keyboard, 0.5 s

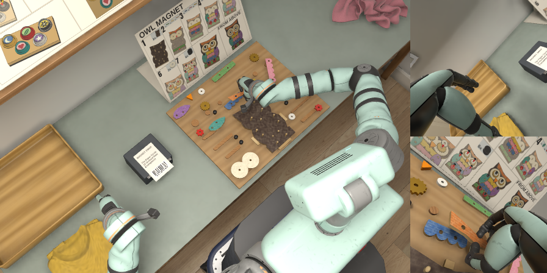R 163 1377 725, -1 100 3, -42 -3 91, 3, tips 15 28 90, 15 50 91, 5 37 54. L -210 1140 247, 0 100 0, 67 0 -74, 81, tips 13 10 103, 18 -89 104, 3 -90 105. Base. Camera 1431, 2 93 38, 100 -2 0

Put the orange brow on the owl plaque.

R> d20 f22 s35 i1 q2 x3 thumb -1 -1 0 index -1 1 0
